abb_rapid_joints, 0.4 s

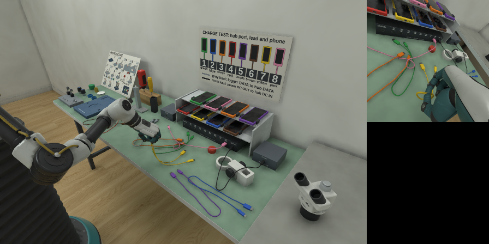R joints -6 48 105 15 -78 78, 402 -516 851, 6 9 -99, 46 -89 -5, 0, tips 18 39 106, 20 51 107, 7 45 63, -10 42 56, -22 42 51. Torso joints 359. Base. Camera -262 -978 1442, 78 35 -52, 39 -92 -4
MoveAbsJ [-6.2,48.2,104.8,15.5,-78.2,78.3], vmax, fine, tool0;
g_MoveTo 0.0;
Set_thumb [18.4,39.0,106.1];
Set_index [19.8,51.0,107.3];
Set_middle [6.9,44.5,63.1];
Set_ring [-10.4,42.4,56.1];
Set_little [-21.7,42.1,51.1];
Set_torso [358.8];
Set_base [0.0,0.0,0.0];

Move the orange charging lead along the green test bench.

MoveAbsJ [-6.2,31.6,103.8,-3.1,-79.0,80.6], vmax, fine, tool0;
Set_thumb [19.3,50.5,100.1];
Set_index [21.2,41.0,100.6];
Set_middle [6.9,44.0,63.5];
Set_ring [-10.6,42.5,55.9];
Set_little [-21.0,41.3,51.1];
Set_base [-0.1,0.1,0.0];
